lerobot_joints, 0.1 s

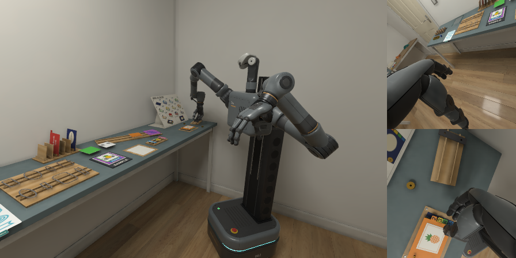R joints 128 51 121 109 -123 -54 38, 203 -581 873, 60 31 -74, -64 -36 -68, 21, tips 17 28 123, 25 65 124, 6 65 124, -13 40 66. L joints -17 65 56 131 82 -98 17, 386 468 1045, 0 0 -100, -100 0 0, 96, tips 17 13 122, 29 -106 123, 6 -107 125, -18 -107 121. Torso joints 545. Base. Camera 789 1027 1257, -33 -91 -27, -94 33 3
{"right_j1.pos": 128.1, "right_j2.pos": 50.8, "right_j3.pos": 121.0, "right_j4.pos": 108.7, "right_j5.pos": -123.0, "right_j6.pos": -53.9, "right_j7.pos": 38.4, "right_grip.pos": 22, "right_thumb_x.pos": 16.7, "right_thumb_y.pos": 27.8, "right_thumb_z.pos": 123.1, "right_index_x.pos": 25.2, "right_index_y.pos": 65.3, "right_index_z.pos": 124.4, "right_middle_x.pos": 5.6, "right_middle_y.pos": 65.4, "right_middle_z.pos": 124.3, "right_ring_x.pos": -13.1, "right_ring_y.pos": 40.5, "right_ring_z.pos": 66.3, "left_j1.pos": -17.1, "left_j2.pos": 65.4, "left_j3.pos": 55.8, "left_j4.pos": 130.9, "left_j5.pos": 82.3, "left_j6.pos": -98.1, "left_j7.pos": 16.8, "left_grip.pos": 100, "left_thumb_x.pos": 16.9, "left_thumb_y.pos": 12.7, "left_thumb_z.pos": 121.9, "left_index_x.pos": 29.1, "left_index_y.pos": -106.0, "left_index_z.pos": 123.5, "left_middle_x.pos": 5.6, "left_middle_y.pos": -106.9, "left_middle_z.pos": 124.6, "left_ring_x.pos": -18.0, "left_ring_y.pos": -107.0, "left_ring_z.pos": 121.0, "t1.pos": 545.0, "forward.pos": 0.0, "left.pos": 0.0, "turn_left.pos": 0.0}

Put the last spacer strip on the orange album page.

{"right_j1.pos": 128.3, "right_j2.pos": 47.5, "right_j3.pos": 119.0, "right_j4.pos": 110.5, "right_j5.pos": -123.6, "right_j6.pos": -54.6, "right_j7.pos": 38.8, "right_grip.pos": 22, "right_thumb_x.pos": 16.8, "right_thumb_y.pos": 27.9, "right_thumb_z.pos": 123.1, "right_index_x.pos": 25.3, "right_index_y.pos": 65.4, "right_index_z.pos": 124.4, "right_middle_x.pos": 5.6, "right_middle_y.pos": 66.1, "right_middle_z.pos": 124.4, "right_ring_x.pos": -13.2, "right_ring_y.pos": 40.5, "right_ring_z.pos": 66.5, "left_j1.pos": -17.1, "left_j2.pos": 65.5, "left_j3.pos": 55.8, "left_j4.pos": 130.9, "left_j5.pos": 82.4, "left_j6.pos": -98.1, "left_j7.pos": 16.8, "left_grip.pos": 100, "left_thumb_x.pos": 16.9, "left_thumb_y.pos": 12.7, "left_thumb_z.pos": 121.9, "left_index_x.pos": 29.1, "left_index_y.pos": -106.0, "left_index_z.pos": 123.5, "left_middle_x.pos": 5.6, "left_middle_y.pos": -106.9, "left_middle_z.pos": 124.6, "left_ring_x.pos": -18.0, "left_ring_y.pos": -107.0, "left_ring_z.pos": 121.0, "t1.pos": 544.9, "forward.pos": -0.2, "left.pos": 0.0, "turn_left.pos": 0.0}
